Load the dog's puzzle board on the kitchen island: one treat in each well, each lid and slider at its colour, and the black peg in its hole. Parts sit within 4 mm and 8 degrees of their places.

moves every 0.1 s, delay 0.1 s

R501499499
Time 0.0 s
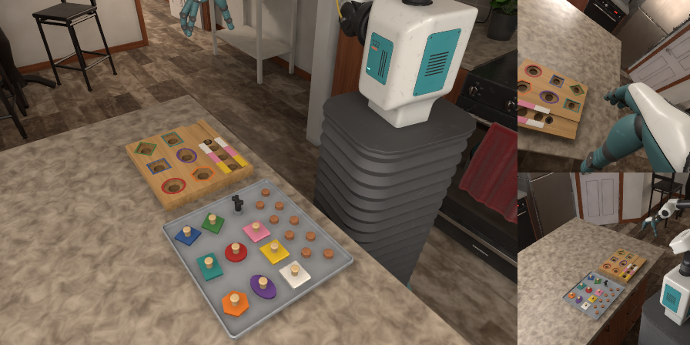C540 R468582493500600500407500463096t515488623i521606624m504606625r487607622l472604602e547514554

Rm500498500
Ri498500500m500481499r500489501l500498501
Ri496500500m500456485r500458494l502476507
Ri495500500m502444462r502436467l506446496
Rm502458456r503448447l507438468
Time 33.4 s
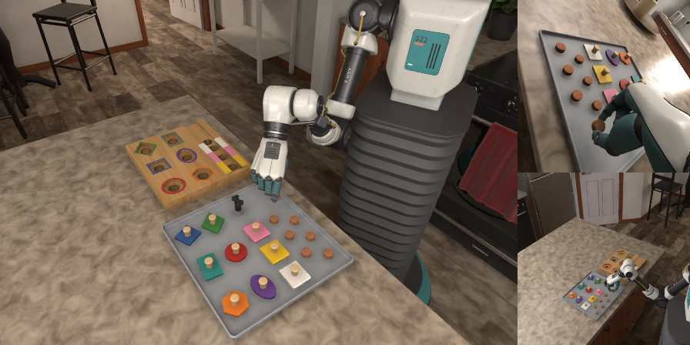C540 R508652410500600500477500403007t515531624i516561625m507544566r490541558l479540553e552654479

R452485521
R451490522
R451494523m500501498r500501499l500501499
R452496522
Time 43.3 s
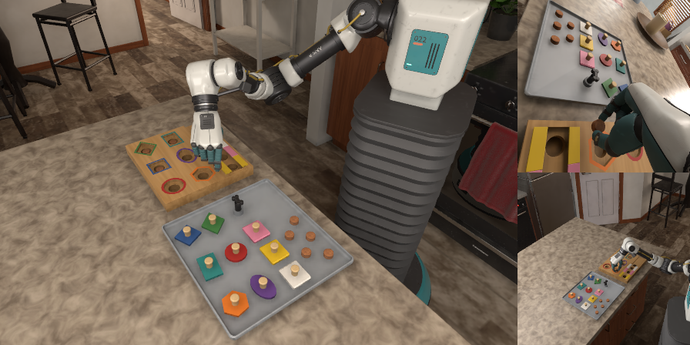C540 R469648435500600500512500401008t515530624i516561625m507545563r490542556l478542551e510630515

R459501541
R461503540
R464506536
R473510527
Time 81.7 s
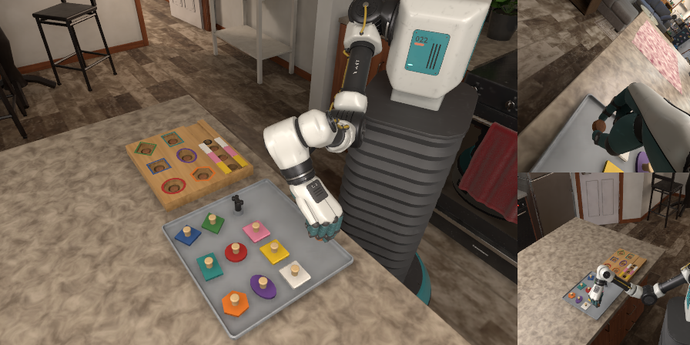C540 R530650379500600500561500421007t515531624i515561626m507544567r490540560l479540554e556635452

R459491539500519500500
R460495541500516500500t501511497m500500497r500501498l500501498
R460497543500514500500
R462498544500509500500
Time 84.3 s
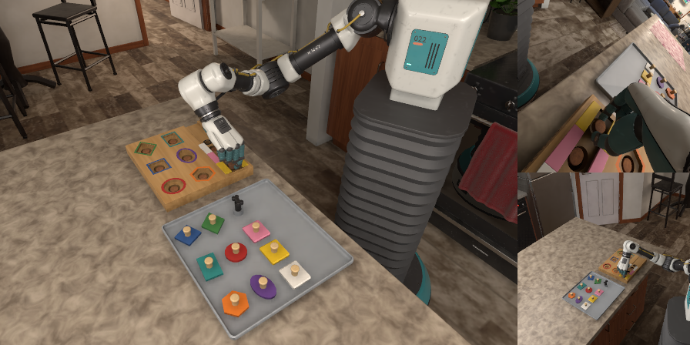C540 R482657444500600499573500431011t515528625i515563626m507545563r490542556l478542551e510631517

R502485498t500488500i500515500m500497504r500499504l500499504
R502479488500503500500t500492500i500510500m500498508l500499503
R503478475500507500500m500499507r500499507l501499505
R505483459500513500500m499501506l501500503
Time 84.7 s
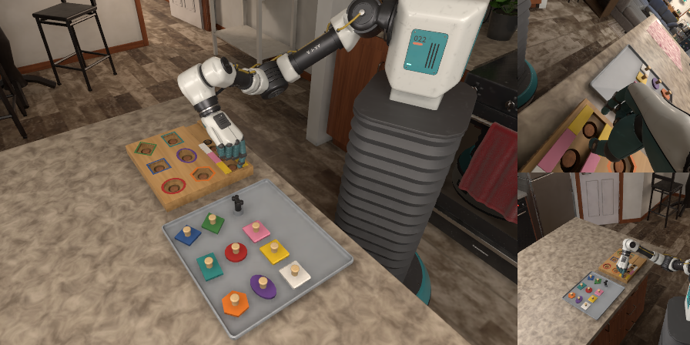C540 R482651439500600499570500428027t515518625i515577626m507542570r490541561l478540555e510630512

R506488447500517500500m499501504
R507493440500519500500r500500502l500500502
R506495439500520500500
R506497439500520500500
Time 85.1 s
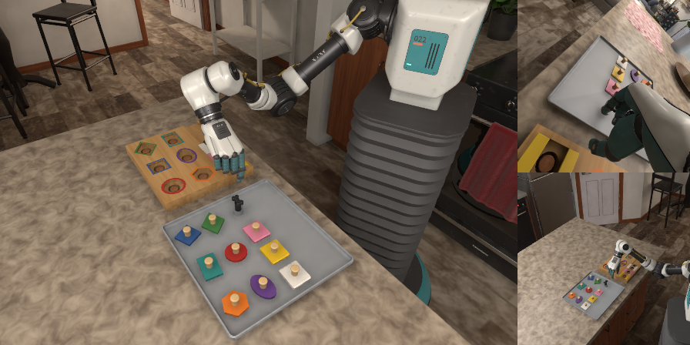C540 R484648417501600500551499414028t515517625i515577626m506543574r490540566l478540558e517634489

R506498440500520501500l501499501
R506498439500519501500
R506499440500519501500
R506501442500519501500
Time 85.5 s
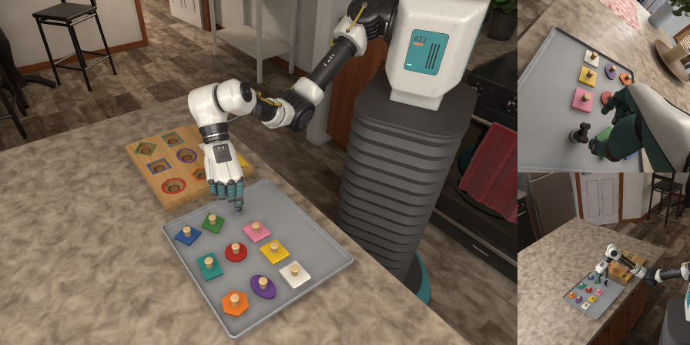C540 R486648394501600500527500404028t515517625i515577626m506543574r491540566l479539559e528631468

R505503446499518502500
R504504456499515502500
R503506467499511501500
R503508480500507501500
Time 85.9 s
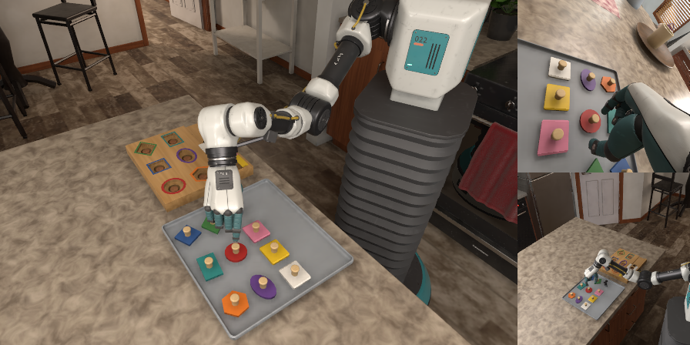C540 R488650375500600500507500400028t515517625i515577626m506543574r491540566l479539559e535624455

R502509490500504501500
R501506497
hold
hold
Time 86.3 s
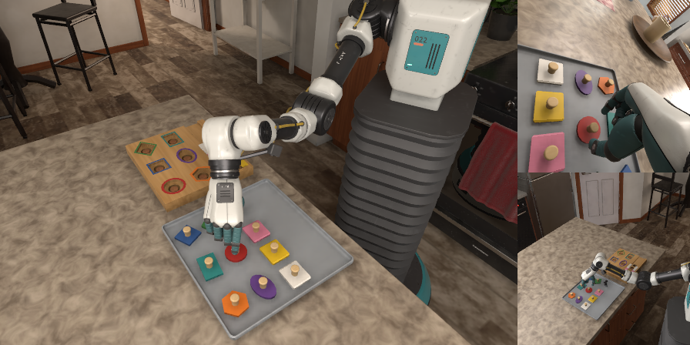C540 R488653373500600500503500400028t515517625i515577626m506543574r491540566l479539559e537624454

hold
R502504500t500505500i500494500
R502509499
R501513499t500505500i500494500
R501512500t500505500i500493500
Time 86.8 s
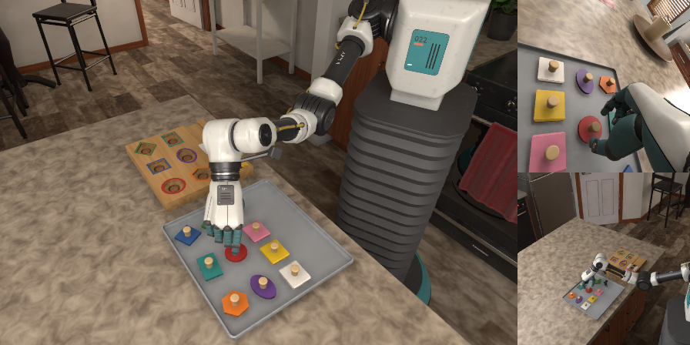C540 R488655372500600500503500400021t515521625i516572626m506543574r491540566l479539559e537624454

R501509501t500504500i500493500
R502506501t500505500i500493500
Rt500505500i500493500
Rt500505500i500493500
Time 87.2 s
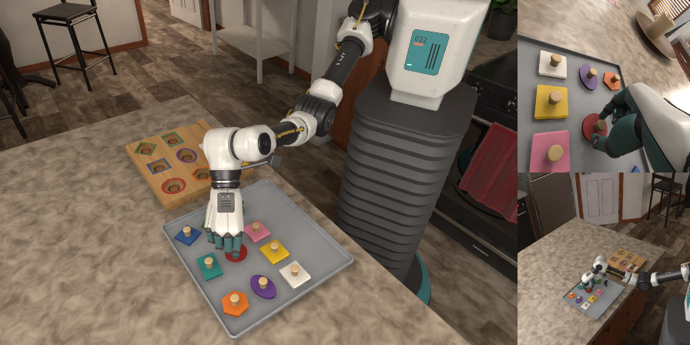C540 R488659372500600500503500400013t515526625i516564626m506543574r491540566l479539559e537625454

R501498500t500505500i500493500
Rt500505500i501493500
Rt500505500i501492500
Rt500503499i501495498
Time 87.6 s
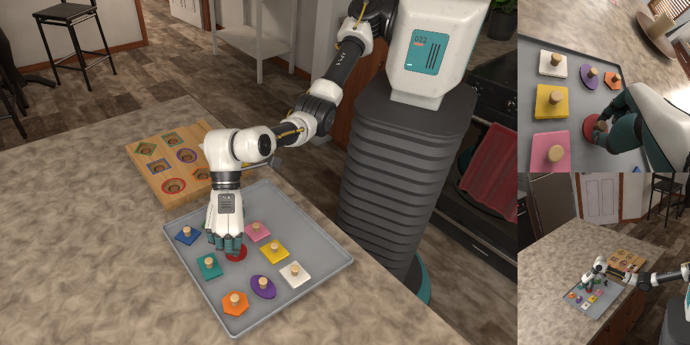C540 R488659372500600500503500400005t515531625i516558627m506543574r491540566l479539559e537625454

Rt500507497i501491496m500500499r500500499l500500499
Rt501513496i502489495m501500497r500500497l500500497
Rt502515495i502489495
Rt502514496i502488495m500500497r500500497l501500497
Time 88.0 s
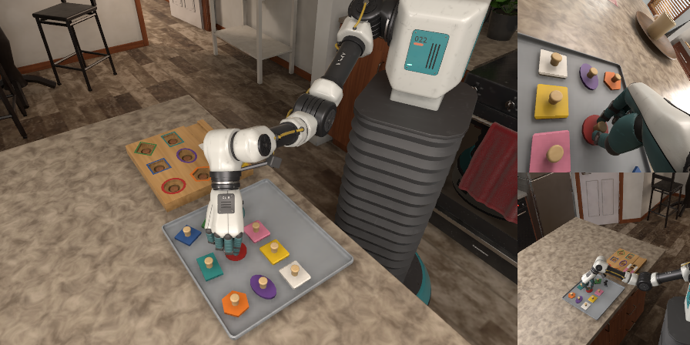C540 R488659372500600500503500400003t515531624i516556626m506544572r491540564l479539557e537625454

Rm500500497r499500497l501501498
Rt501512497m500500497l501501498
Rm500500497r500500497l500500498
R501495501m500500497l500500498
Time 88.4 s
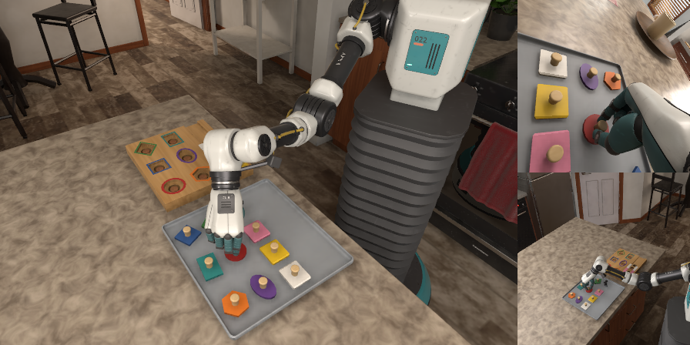C540 R488659372500600500503500400003t515532624i516556626m507544569r490540561l479540555e537625454

R501488501m500500497r500501497l500500498
R498480505
R492474512t502512497m500500497r500501498l500501499
R482474523
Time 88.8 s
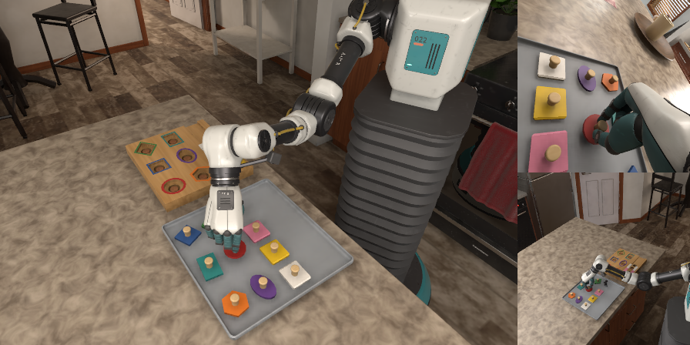C540 R487655373500600500503500400003t515532624i516556626m507544565r490541558l479540552e536625455

R472478534m500501498r500501498l500501499
R466485542500500499500
R463490545
R463494545499500499500r499502499l500501499
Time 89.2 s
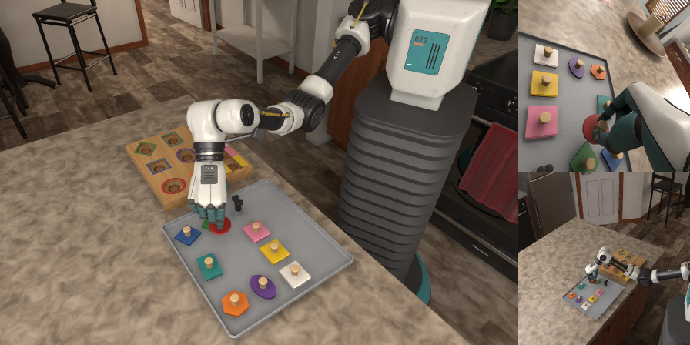C540 R476648387500600500503500400003t515532624i516556626m507545563r490542556l478541551e526625464

R463497545
R463498546
R464499545
R465500544
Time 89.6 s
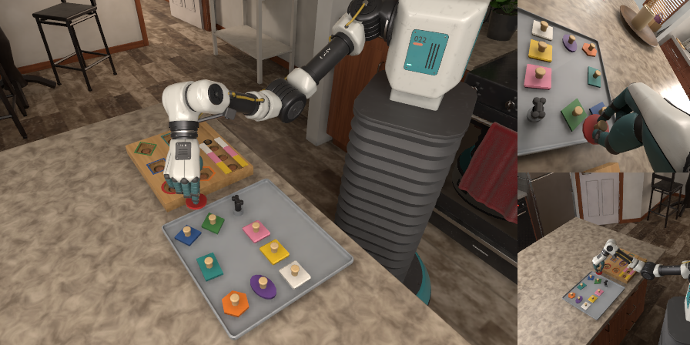C540 R460647404501600499503499400003t515532624i516556626m507545563r490543556l478542550e515623476

R468501539500501499500
R474502532
R481503525
R488504516
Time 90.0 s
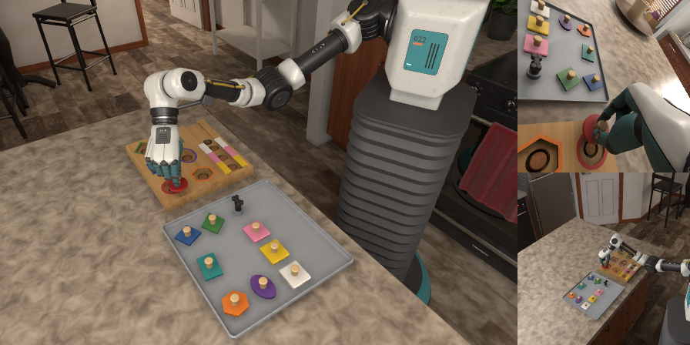C540 R448649418502600499502499400003t515532624i516556626m507545563r490543556l478542550e509619484

R495504508
R500503502
hold
hold
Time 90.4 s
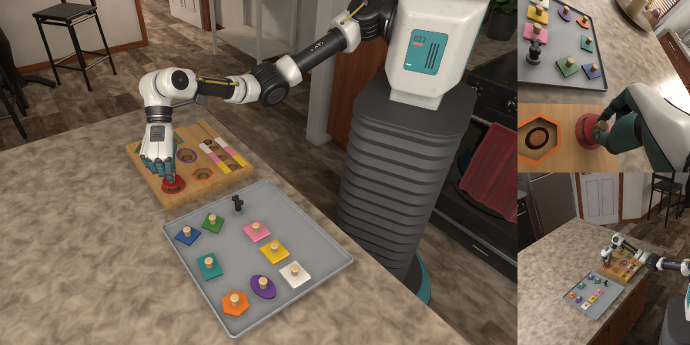C540 R445651421502600499502499400003t515532624i516556626m507545563r490543556l478542550e508619485

hold
R502501501
R502504501500500499500
R502506501
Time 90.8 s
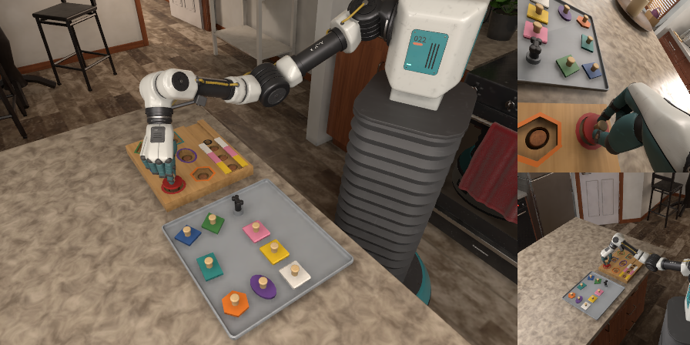C540 R445652421502600499502499400003t515532624i516556626m507545563r490543556l478542550e508619485

R501504500
R502504500
R502504501
R502503501
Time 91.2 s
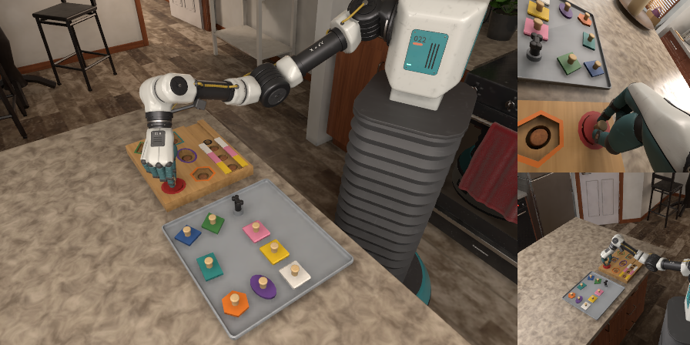C540 R445654421503600499503499400003t515532624i516556626m507545563r490543556l478542550e509619485

R501501501
hold
R502499500
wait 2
R502498501t501506498i501494498
R502497501t500501500i500501500
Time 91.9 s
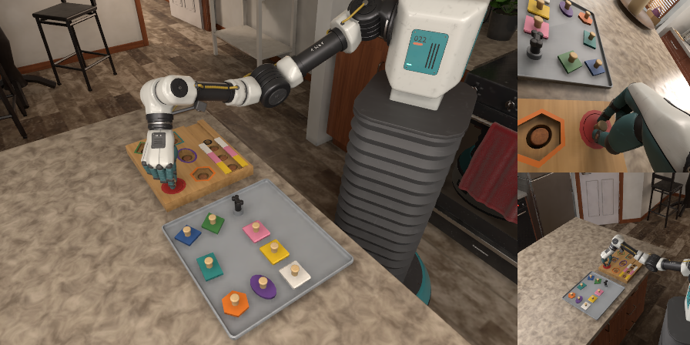C540 R445655421503600499502499400003t515532624i516556626m507545563r490543556l478542550e509619485

R502496501t500498500i500502500
R502495500t500496500i499504500
R502491501t500490500i499512499m500500502r500499502l500499501
R502486499t500482499i499520499m500499505r501496504l501498505
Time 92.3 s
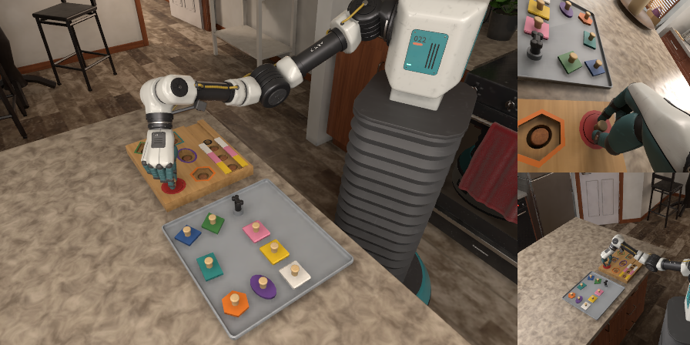C540 R445654421503600499502499400008t515529624i516559626m507545563r490543556l478542550e509619485

R505481492499502500500t500488500i500516500m500499504r500499505l500498504
R509481482500505500500t500495500i500508500m500499507r500499503l501498506
R515485469500508501500m500500506r500501505
R519491458501511501500m500500506l501500504
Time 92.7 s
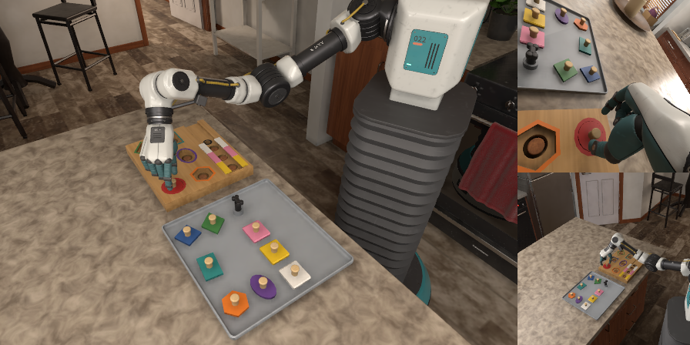C540 R448648415502600498496498400029t515516624i515576625m507543571r490541561l479539557e510619481

R521495452501513501500l500500502
R521498451501513501500r500500502
R521500454500512502500l500500501
R520502457500512502500r500499501
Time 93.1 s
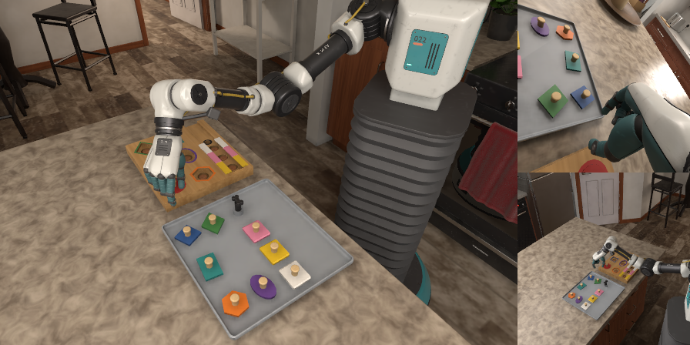C540 R454647398502600499482500402028t515517624i515576625m507544574r490541565l478539559e519619467

R516504466500510501500r500499501
R512507475501507501500
R507510486
R504509494500502501500
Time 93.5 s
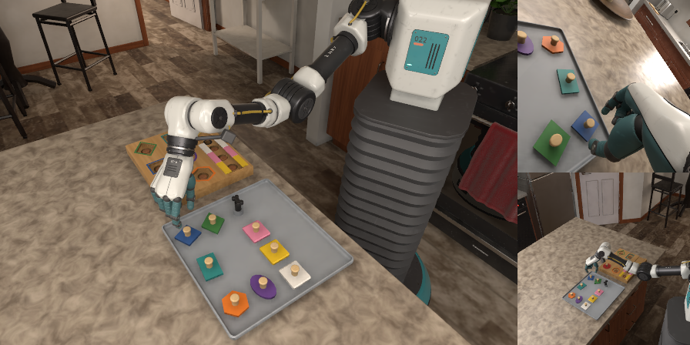C540 R460650386500600500470500405028t515517624i515576625m507544574r490540566l478539560e525618459

R502505499
hold
R502498500
hold
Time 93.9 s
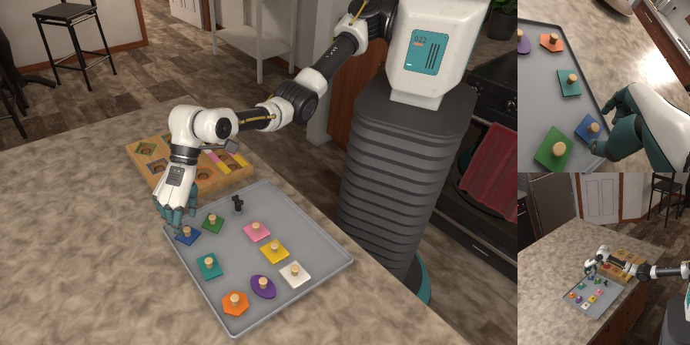C540 R460653385500600500469500405028t515517624i515576625m507544574r490540566l478539560e525618459

hold
R501504501t500505500i500495500
R500509501
R500513501t500505500i500495500
R500511500t500505500i500495500
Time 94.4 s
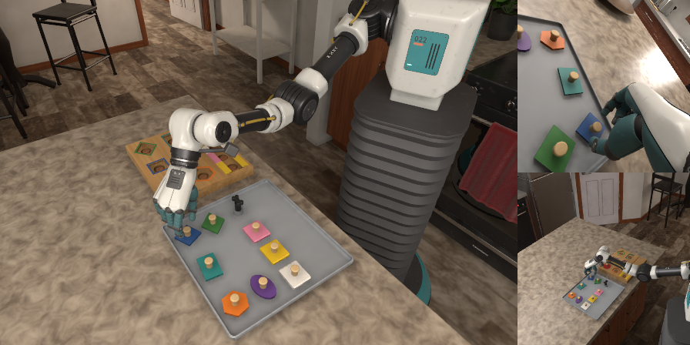C540 R460657385500600500469500405021t515522625i515571625m507544574r490540566l478539560e525619460

R501509500i500495500
R501505500t500504500i500495500
R502502501t500505500i500495500
Ri500495500
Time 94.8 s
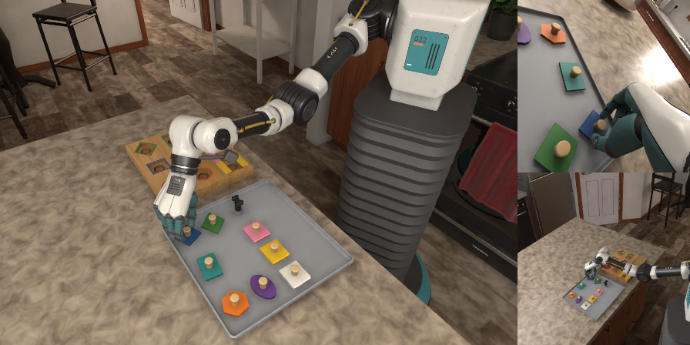C540 R459659385500600500469500405014t516526625i515566626m507544574r490540566l478539560e525619460

Rt499505500i500495500
Rt499505500i500495500
Rt500505500i501495500
Rt500505500i501494500
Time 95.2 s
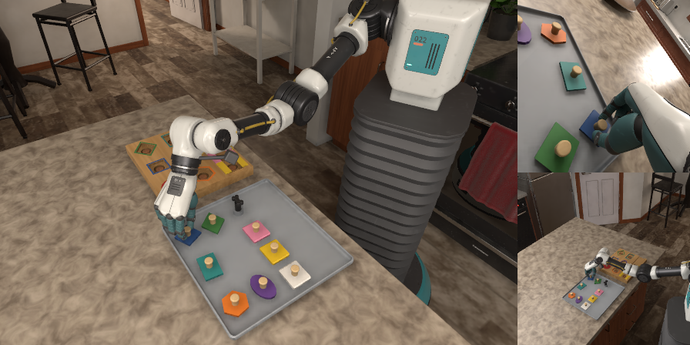C540 R459659385500600500469500405005t515532625i516560626m507544574r490540566l478539560e525619460

Rt500505500i501494500
Rt500504499i500496499
Rt501508497i501492497m500500498r500500498l500500498
Rt501512495i502488495m500500497r500500497l501500497
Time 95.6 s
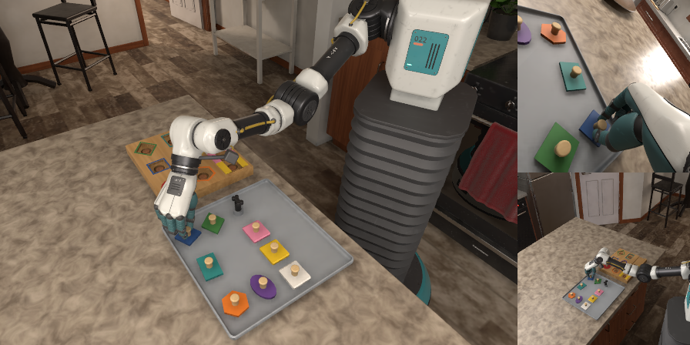C540 R459659385500600500469500405003t515533625i516558626m507544574r490540565l478539559e525619460

Rt501512496m500500497
Rt501513496i502488496m500500497r500500497l501501497
Rm500500497r500500497
R502494500m500500497l500500498
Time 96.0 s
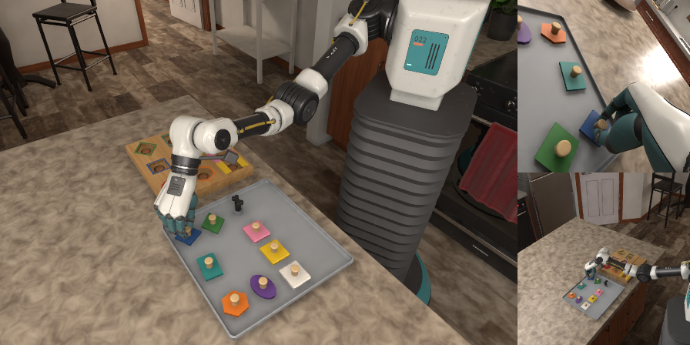C540 R459659385500600500469500405002t515534624i516558626m507544569r490540561l479540555e525619460

R501488501m500500497r500500497l500500498
R499479505500501500500
R496472513500503500500m500500497r500501497l500501498
R490471525500505500500
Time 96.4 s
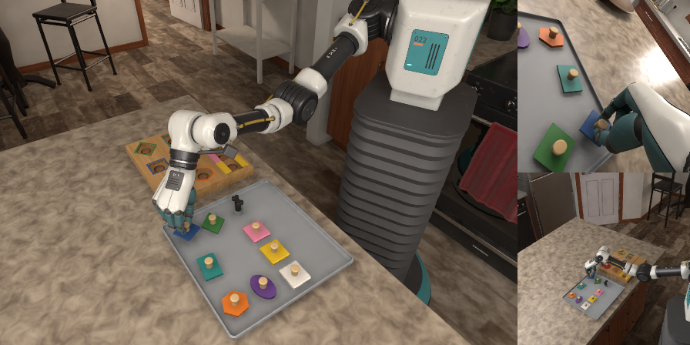C540 R459653386500600500467500405002t515534624i516558626m507544567r491540559l479540553e524619461

R482475540500508500500m500500497l500501498
R477482550500511500500m500500497r499501499
R475487554500512500500
R476493554500512500500
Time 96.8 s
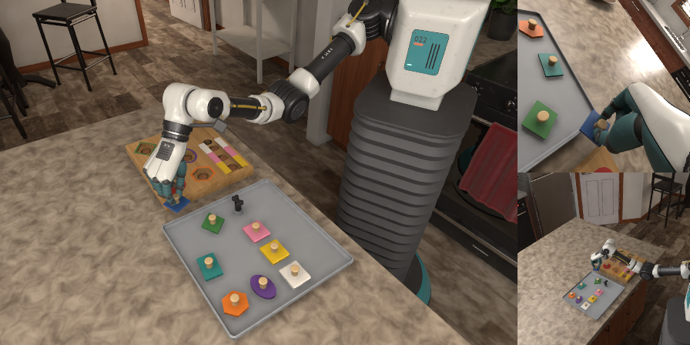C540 R450646404500600500455499411002t515534624i516558626m507544563r490542557l478541552e519624472

R475496554500513500500t502512497m500501499r500501499l500501499
R476498554500513500500
R475499554500512500500
R476501552500511500500
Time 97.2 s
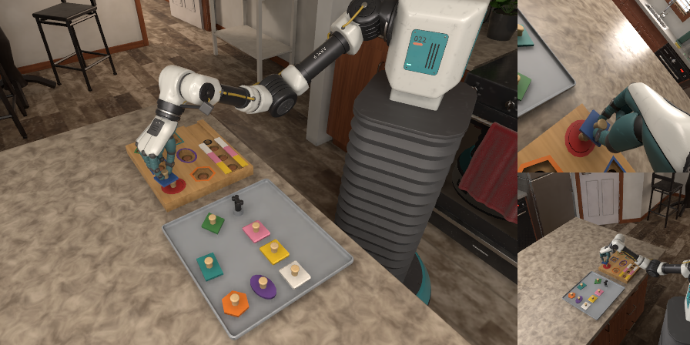C540 R439646425499600499441499420002t515534624i516558626m507545562r490542556l478542551e512628489

R478503548500511500500
R483505539500509500500
R488507528501507500500
R493508517
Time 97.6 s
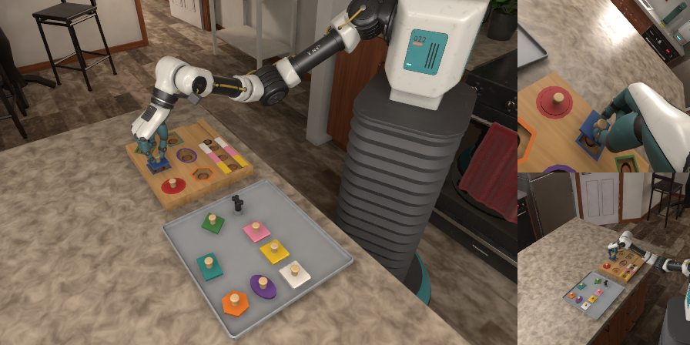C540 R431648440500600500431499427002t515534624i516558626m507545562r490542556l478542551e509627503

R498507508
R501505502500500501500
hold
hold
